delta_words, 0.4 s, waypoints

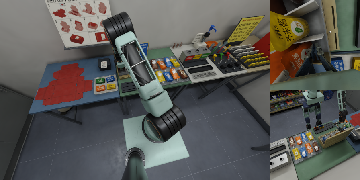R -139 699 652, -6 95 29, 20 30 -93, 4. Base. Camera 757, 0 87 50, 100 0 0

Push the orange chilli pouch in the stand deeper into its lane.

R left 4 down 1 away 21 tipaway 0 open 3
